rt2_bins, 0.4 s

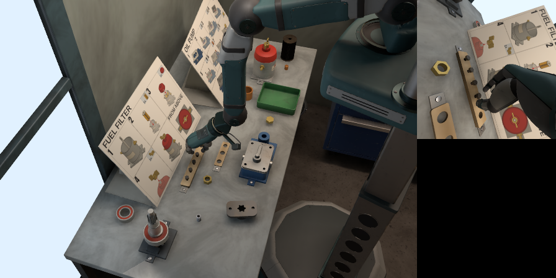R 492 224 45, 21 -17 -96, 69 72 3, 12, tips 15 28 124, 15 66 125, 6 43 75. Camera -69 938 1207, 37 -52 -77, -83 -56 -2

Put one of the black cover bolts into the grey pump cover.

0 128 128 121 128 128 128 223 128 128 128 128 128 128 128 128 128
